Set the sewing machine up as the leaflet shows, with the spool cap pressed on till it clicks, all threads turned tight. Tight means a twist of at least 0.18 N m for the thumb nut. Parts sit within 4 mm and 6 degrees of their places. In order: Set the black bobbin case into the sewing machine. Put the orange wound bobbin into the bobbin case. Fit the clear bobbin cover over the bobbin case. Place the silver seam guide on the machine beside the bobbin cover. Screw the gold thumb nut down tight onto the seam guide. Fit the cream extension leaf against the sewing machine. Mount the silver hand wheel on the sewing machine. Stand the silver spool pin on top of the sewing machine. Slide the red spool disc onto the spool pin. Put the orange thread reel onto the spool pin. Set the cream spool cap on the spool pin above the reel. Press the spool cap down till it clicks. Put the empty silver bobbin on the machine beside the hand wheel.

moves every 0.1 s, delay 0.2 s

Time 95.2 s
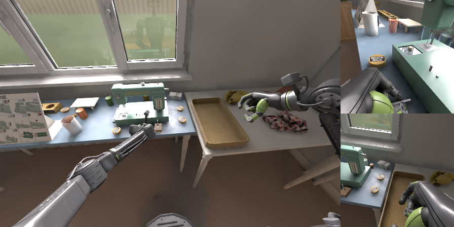C543 R569582337450587503507500600025t517519606i516575608m506543574r490540566l479539560e623587259 L447656383503576565600500495000t518462624i517448626m506456566r490460558l479460553e430607287

L496474499t500486495i502514494m500499498r500499499l500499499
L492468499500498500500t499491498i501509497l500499499e489491505
L483464501500493500500t500489497i502512496r499499499e489486508
L474463503500490500500t501487496i503514495r499499499
L476469503500491500500t502485494i503517493
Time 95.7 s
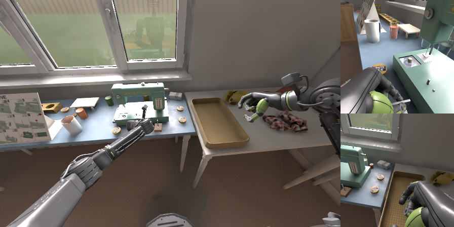C543 R569582336450587503507500600025t517519606i516575608m506543574r490540566l479539560e623587258 L444645382501576565600500498000t516462624i516447626m506455562r490458557l478458551e426605288

L482478502500494500500t502483493i503518492r500499499
L491487500501497500500t502481492i502520491
Lt503480492i504520491r500499500
hold
hold
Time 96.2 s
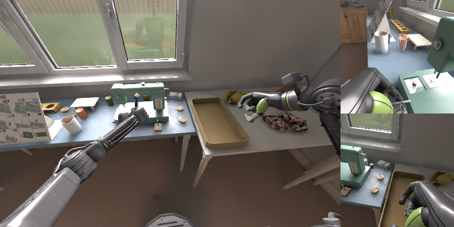C543 R569581336450587503507500600025t517519606i516575608m506543574r490540566l479539560e623586258 L435633384493576565600500510000t516462624i518448626m506455562r490457556l478458551e422599291

B504500500
B513498500
B521497500
B522497500
B513499500
